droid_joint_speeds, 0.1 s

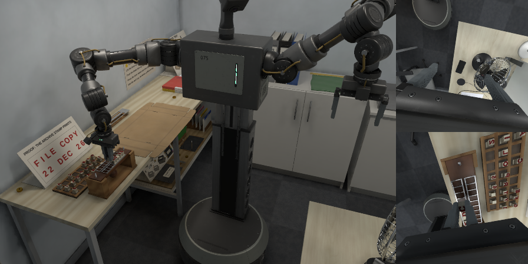R joints 90 58 -112 112 -70 -8 -39, 436 -397 148, 0 -1 -100, 4 -100 1, 15. L joints -1 133 7 111 -77 41 118, 354 525 501, 0 0 -100, 0 100 0, 110. Torso joints 822. Base. Camera 1315 448 976, -77 -36 -52, -41 91 -2

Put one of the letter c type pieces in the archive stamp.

[-0.06, -0.03, 0.00, -0.01, 0.04, -0.05, 0.01, 0.93, 0.01, -0.01, -0.02, -0.01, 0.00, -0.01, -0.02, 0.00, 0.000, 0.000, 0.000, 0.00]
